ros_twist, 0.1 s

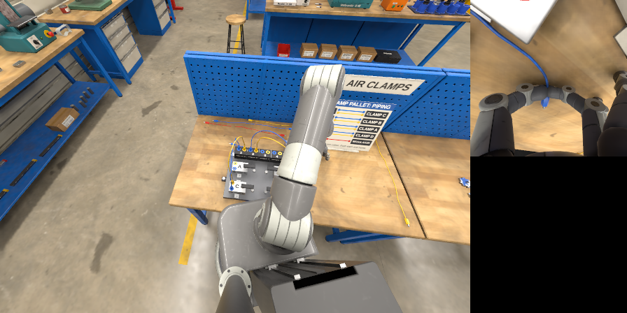R 406 -414 5, -17 -13 -98, 31 -95 7, 0, tips 0 -13 157, 30 114 165, 0 6 160, -30 97 175. Base. Camera 7 144 890, 51 -10 -85, -19 -98 0

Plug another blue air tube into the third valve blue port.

twist: {linear: {x: 0.001, y: -0.002, z: 0.046}, angular: {x: 0.00, y: 0.00, z: 0.00}}
gripper: {position: 0.000}
thumb: {thumb_x: 0.000, thumb_y: 0.000, thumb_z: 0.000}
index: {index_x: 0.000, index_y: 0.000, index_z: 0.000}
middle: {middle_x: 0.000, middle_y: 0.000, middle_z: 0.000}
ring: {ring_x: 0.000, ring_y: -0.013, ring_z: 0.003}
cmd_vel: {linear: {x: 0.000, y: 0.000}, angular: {z: 0.00}}
